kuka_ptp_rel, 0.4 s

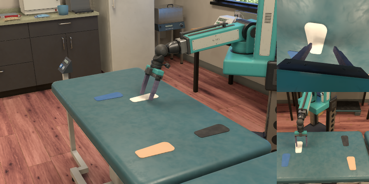R joints -36 82 20 4 -61 -11, 554 387 30, 26 27 -93, -72 70 0, 96. Torso joints 529. Camera -41 2218 799, 31 -88 -36, -95 -32 -3

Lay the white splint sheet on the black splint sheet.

PTP_REL {A1 0.07, A2 -1.02, A3 1.3, A4 0.22, A5 0.99, A6 -0.49}
